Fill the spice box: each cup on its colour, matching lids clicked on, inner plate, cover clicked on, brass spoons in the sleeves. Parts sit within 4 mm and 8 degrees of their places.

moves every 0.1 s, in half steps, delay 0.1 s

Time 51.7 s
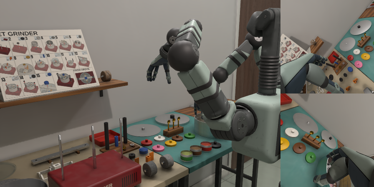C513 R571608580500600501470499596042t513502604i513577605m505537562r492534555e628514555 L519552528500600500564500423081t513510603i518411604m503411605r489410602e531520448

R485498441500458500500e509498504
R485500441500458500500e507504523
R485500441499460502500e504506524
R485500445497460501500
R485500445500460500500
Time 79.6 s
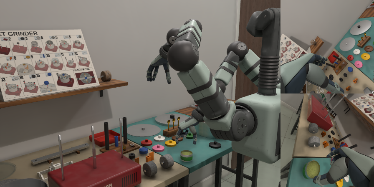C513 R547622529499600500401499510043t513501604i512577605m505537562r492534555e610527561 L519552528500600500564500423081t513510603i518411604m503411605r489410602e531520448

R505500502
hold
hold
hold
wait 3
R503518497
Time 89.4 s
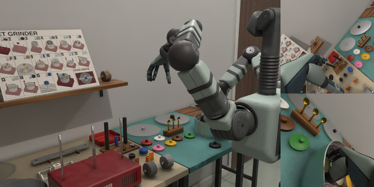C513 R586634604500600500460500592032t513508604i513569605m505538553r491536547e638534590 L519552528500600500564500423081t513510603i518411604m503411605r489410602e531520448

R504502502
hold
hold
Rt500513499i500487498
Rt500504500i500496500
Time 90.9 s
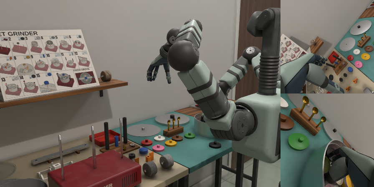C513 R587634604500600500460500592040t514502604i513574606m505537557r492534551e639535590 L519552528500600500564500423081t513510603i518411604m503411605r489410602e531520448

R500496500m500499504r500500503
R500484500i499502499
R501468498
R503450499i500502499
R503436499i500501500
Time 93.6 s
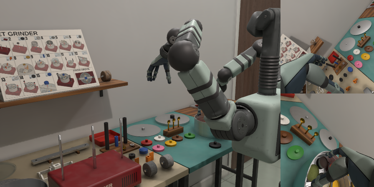C513 R582616603500600500453500588073t513495605i520579607m505582605r492534555e646526583 L519552528500600500564500423081t513510603i518411604m503411605r489410602e531520448

R423506472499460502500t500511500i500496499m500488500
R435518475499466502500t500510500i500493500m500488500
R451536482501476503500t500510500i500490500m500488500
R472544489502488501500t500510500i500489500m500489500
R487542494t500510500i500489500m500495500
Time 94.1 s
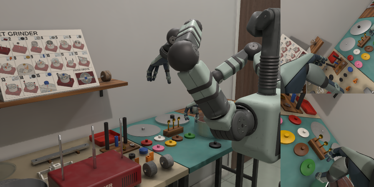C513 R564620597500600500429500570043t513511605i520569606m505564605r492534555e637530585 L519552528500600500564500423081t513510603i518411604m503411605r489410602e531520448

R497528497t500506500i500495500m500498500
Rt500504499i500497499m500496499
Rt500500499i500498500m500498500
Rt500503500i500496500m500498500
Rt500504500i500498500m500499500
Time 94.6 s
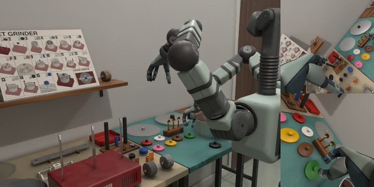C513 R562626596500600501428499569025t513520604i520559605m505557605r492534555e632533586 L519552528500600500564500423081t513510603i518411604m503411605r489410602e531520448

Rt499500500
Rt500501500i500499500
hold
Rt500501500
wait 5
R503516499
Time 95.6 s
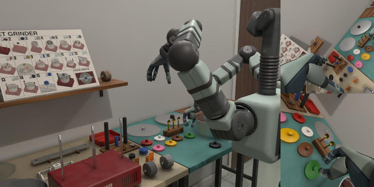C513 R562626596500600501428499569021t513522604i520556605m505556605r492534555e632533586 L519552528500600500564500423081t513510603i518411604m503411605r489410602e531520448

R504532500e490526517
R504544500e486532520
R504546500
R503540499
R501528498
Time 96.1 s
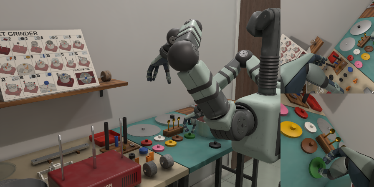C513 R563635596500600501428500569021t513522604i520556605m505556605r492534555e630539590 L519552528500600500564500423081t513510603i518411604m503411605r489410602e531520448

hold
R503502499
hold
hold
Rt500501500i500498500m500499500
Rt500504500i500495500m500495500
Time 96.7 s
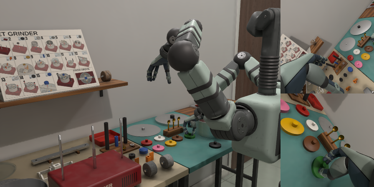C513 R563638596500600501428499569021t513522604i520556605m505556605r492534555e628541590 L519552528500600500564500423081t513510603i518411604m503411605r489410602e531520448

hold
Rt500504500i500495500m500495500
Rt500504500i500495500m500495500
Rt500504500i500495500
Rt500501500i500497500m500499500
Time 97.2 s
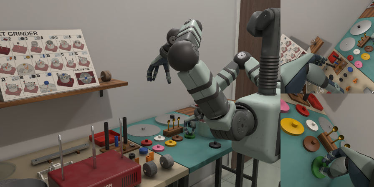C513 R563638596500600501428499569010t513526605i520550606m505549605r492534555e628541590 L519552528500600500564500423081t513510603i518411604m503411605r489410602e531520448

Rt500504499i500498499m500499499
Rt501509497i499497498m500497498r500500498
Rt501511496i499496498m500495497
Rr500500497
Rt500510497i499495499m500494498
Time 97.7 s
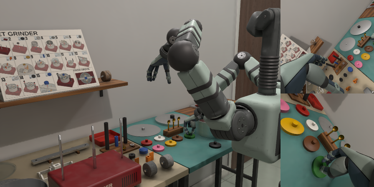C513 R563638596500600501428499569007t513529604i520548605m505549605r492534554e628541590 L519552528500600500564500423081t513510603i518411604m503411605r489410602e531520448

Rr500500498
Ri499495498r500500498
Rr500500498
R503496499
R501476498i499496499r500500498
R500452500
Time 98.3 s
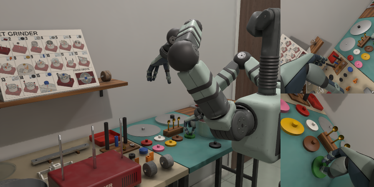C513 R563637596500600501428499569007t513528604i520548605m506548605r492534550e628541590 L519552528500600500564500423081t513510603i518411604m503411605r489410602e531520448

R500420500
R506396501500498500500r500501498
R523388504
R543400511500496500500
R573430522498490499500e612486505
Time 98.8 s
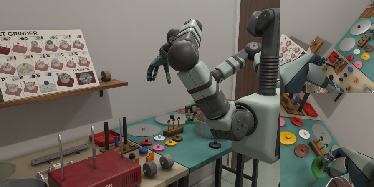C513 R565615597500600501427499568007t513528604i520548605m506548605r492535547e638529585 L519552528500600500564500423081t513510603i518411604m503411605r489410602e531520448

R595468528498484499500m499494497r500501500
R593506527500484500500
R577528520500488500500
R546534510500494500500
R519530502
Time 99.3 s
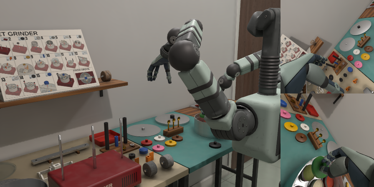C513 R586612603500600500420500560007t513528604i520548605m505548605r492536547e666532588 L520552528500600500564500423081t513510603i518411604m503411605r489410602e531520448

R505520498
hold
hold
hold
hold
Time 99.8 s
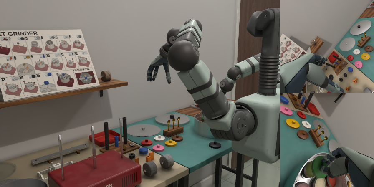C513 R587615603500600500420500559007t513528604i520548605m505548605r492536547e668534590 L519552528500600500564500423081t513510603i518411604m503411605r489410602e531520448

hold
hold
R498520499
R498540499
R500550500
R500550500
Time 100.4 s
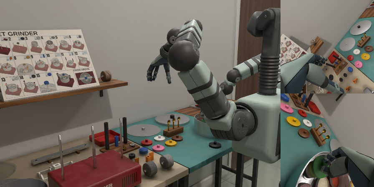C513 R586621603500600500420500560007t513529604i520548605m505548605r492536547e666536591 L519552528500600500564500423081t513510603i518411604m503411605r489410602e531520448

R501542498
R503528499
R503514497
hold
R501500498
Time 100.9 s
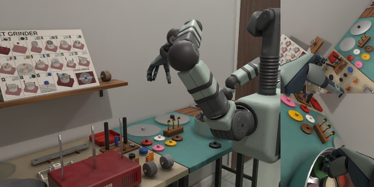C513 R587629604500600500420500559007t513529604i520548605m505548605r492536547e663540595 L519552528500600500564500423081t513510603i518411604m503411605r489410602e531520448

hold
hold
R501506498
R501512498
R501516498
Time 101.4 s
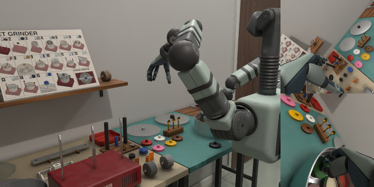C513 R586630604500600501420499559007t513528604i520548605m505548605r492536547e663540595 L519552528500600500564500423081t513510603i518411604m503411605r489410602e531520448

R501522498
hold
R503520499
hold
hold
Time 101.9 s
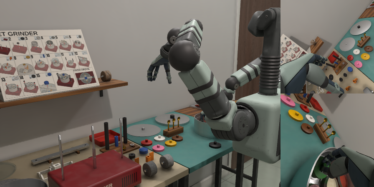C513 R586630604499600501420499559007t512528604i519547605m505548605r492536547e662541595 L520552528500600500564500423081t513510603i518411604m503411605r489410602e531520448

R503510499t501508498m500497499
R503500497t500503500i500499500m500499500
R503496497t500499500i500501500m500501500
R503494497
Rt500499500i500501500m500501500
R501492498i500501500m500501500
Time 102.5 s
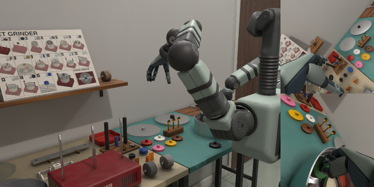C513 R586630604500600500420500559010t512526604i520549605m505549605r492536547e663540595 L519552528500600500564500424081t513510603i518411604m503411605r489410602e531520448

R501476498t500497500i500503500m500503500e511494496
R496454498t500496500i500504500m500504500e514484489
R486426496t500497500i500504500m500504500r500500501
R472408494t500501500m500502500r500499504
R449408488500502500500t501500500i500504500m500503500r500498505
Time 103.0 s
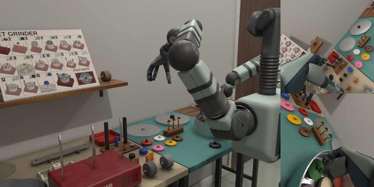C513 R586621603500600500420499560017t512523605i520552605m505553605r492536547e665536592 L519552528500600500564500423081t513510603i518411604m503411605r489410602e531520448

R427428482500504500500r500498505
R409454478500506500500t500499500r500499504
R397476475500506500500r500500503
R393490474500506500500
R392496473500506500500
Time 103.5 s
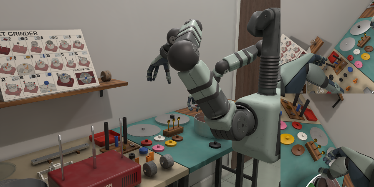C513 R566605599500600500422500562020t513523604i520556605m505556605r492533554e648526584 L519552528500600500564500423081t513510603i518411604m503411605r489410602e531520448

R393498474502506501500
R393500475502506501500
R393510475502506501500e396534468
R397524475499506502500
R412546480499504502500
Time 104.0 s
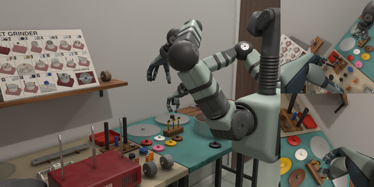C513 R537605592500600501425500567020t513523604i520556605m505556605r492534555e619529574 L519552528500600500564500423081t513510603i518411604m503411605r489410602e531520448

R430564486502504501500
R455574488
R476570494
R494552499
R500534500
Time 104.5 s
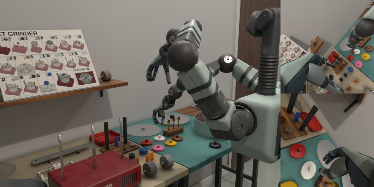C513 R521621588501600501427500569020t513523604i520556605m505556605r492534555e601542569 L519552528500600500564500423081t513510603i518411604m503411605r489410602e531520448

R503516499
hold
hold
hold
hold
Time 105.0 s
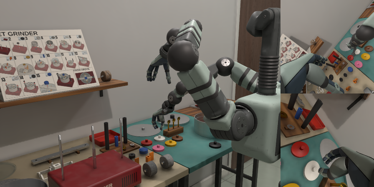C513 R520626588500600501427500569020t513523604i520556605m505556605r492534555e600545570 L519552528500600500564500423081t513510603i518411604m503411605r489410602e531520448

hold
R504498500
R506498501
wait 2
R502498501
hold
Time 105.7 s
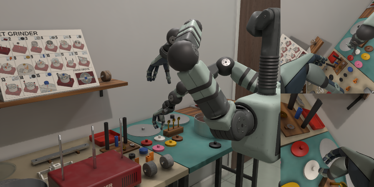C513 R521626588500600501427500569020t513523604i520556605m505556605r492534555e600545570 L519552528500600500564500423081t513510603i518411604m503411605r489410602e531520448

hold
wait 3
R505514498
R506532496
R507546494
R504548495
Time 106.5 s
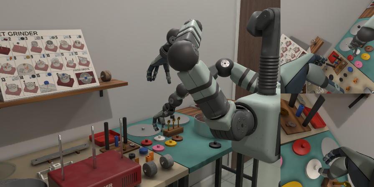C513 R521630588500600501427500569020t513523604i520556605m505556605r492534555e599546571 L519552528500600500564500423081t513510603i518411604m503411605r489410602e531520448

R505540498
R504526500
R503512499
hold
R503500499
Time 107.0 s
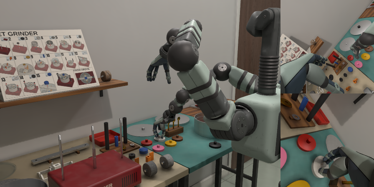C513 R521638588500600501427499569020t512523604i520556605m505556605r492534555e597551571 L519552528500600500564500423081t513510603i518411604m503411605r489410602e531520448

hold
Rt500502500i500498500m500499500
Rt500505500i500495500m500495500
hold
Rt500506500i500495500m500495500
Rt500506500i500495500m500495500
Rt500506500i500495500m501500500
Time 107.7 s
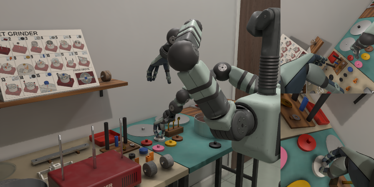C513 R521638588500600501427500569013t512526605i520552606m505552605r492534555e597551571 L519552528500600500564500423081t513510603i518411604m503411605r489410602e531520448

Rt501503499i500498499m500499499
Rt501507497i499497498m500497498r500500499
Rt501510496i499496498m499494498r500500497
Rm500495498
Rt501510497i499494498m500495498
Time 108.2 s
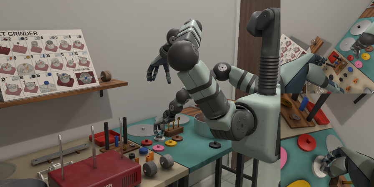C513 R521638588500600501427500569007t513530604i520550605m505550605r492534554e597551571 L519552528500600500564500423081t513510603i518411604m503411605r489410602e531520448

Rm500495498r500500498
Rr500500498
Rr500500498
hold
R503496499r500501498
R502478501
R502452501
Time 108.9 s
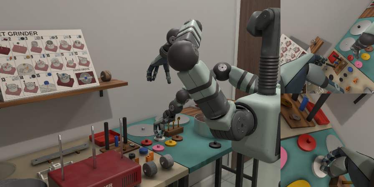C513 R521638587500600501427500569007t513530604i520549605m505549605r492534549e597551571 L519552528500600500564500423081t513510603i518411604m503411605r489410602e531520448

R504420502r500501498
R510396502
R525390507
R544396514e559440511
R571418523
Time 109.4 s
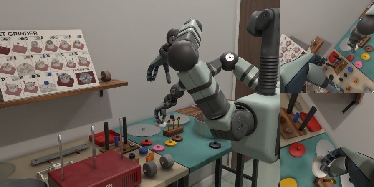C513 R524615589500600501427499569007t513530604i520549605m505549605r492535547e604539570 L519552528500600500564500423081t513510603i518411604m503411605r489410602e531520448

R590442530
R604468532
R611486535
R611496535
R611498535498500499500
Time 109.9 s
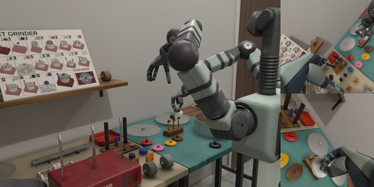C513 R548604597500600501427499569007t513530604i520549605m505549605r492535547e627527578 L519552528500600500564500423081t513510603i518411604m503411605r489410602e531520448

R611498535
R611500535
R611500535e612516524
R611500535
R610508534
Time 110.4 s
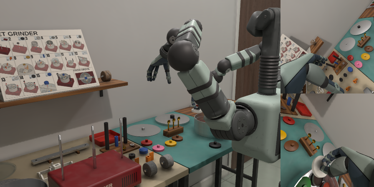C513 R577604606500600500427499569007t513530604i520549605m505549605r492535547e655527585 L519552528500600500564500423081t513510603i518411604m503411605r489410602e531520448

R604518532500500500500
R587534526
R564542518
R537542510
R514532502
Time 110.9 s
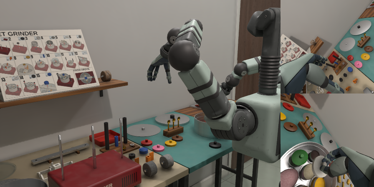C513 R600612614499600500427500569007t513530604i520549605m505549605r492535547e680537588 L520552528500600500564500423081t513510603i518411604m503411605r489410602e531520448

R503518499
hold
hold
hold
hold
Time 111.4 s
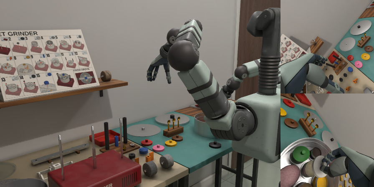C513 R600615614500600500427500569007t513530604i520549605m505549605r492535547e681540589 L519552528500600500564500423081t513510603i518411604m503411605r489410602e531520448

hold
R499498497
hold
hold
Rt500510497r500501500
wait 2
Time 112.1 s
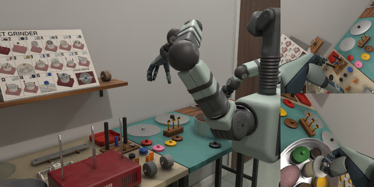C513 R600615614500600500427500569007t512530604i520549605m505549605r492536547e681540589 L519552528500600500564500423081t513510603i518411604m503411605r489410602e531520448

hold
hold
hold
R499520497
R499540497
R502552496
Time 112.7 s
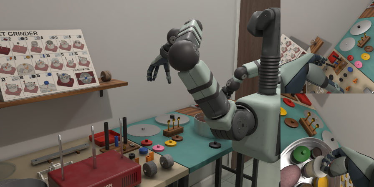C513 R600618614500600500427500569007t512530604i520549605m505549605r492536547e681540590 L520552528500600500564500423081t513510603i518411604m503411605r489410602e531520448

R503550499
R501542498e496524518
R501528498
R502514496
hold
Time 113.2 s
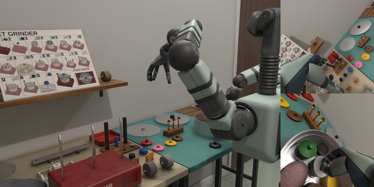C513 R600629614500600500427500569007t512530604i520549605m505549605r492536547e678545594 L519552528500600500564500423081t513510603i518411604m503411605r489410602e531520448

hold
hold
R501506498
R501514498
R501518498
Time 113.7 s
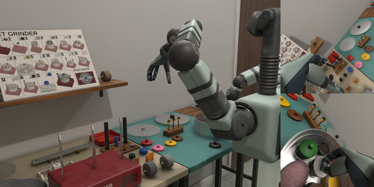C513 R600630614500600500427499569006t512530604i520549605m505549605r492536547e678546594 L519552528500600500564500423081t513510603i518411604m503411605r489410602e531520448

R501522498
R503522499
R503522499
hold
hold
R503512499t501505498i500498499m500497499
